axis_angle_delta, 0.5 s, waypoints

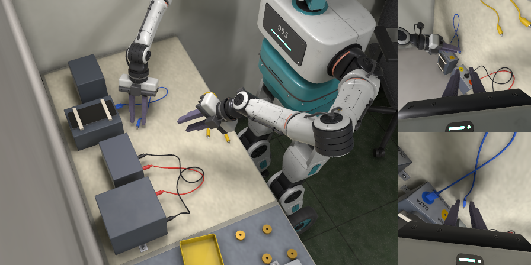R 559 -197 29, 21 26 -94, -78 63 0, 30. L 469 -1 178, 45 -54 -71, -45 55 -71, 30. Base. Camera 874 779 1354, -29 -50 -81, -88 48 2

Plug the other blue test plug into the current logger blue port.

right position: 0.0 0.0 -1.0; rotation: 0.24 -0.93 -0.28 0.2; gripper: 0.0
left position: 0.0 0.0 0.0
base: 0.0 0.0 0.0
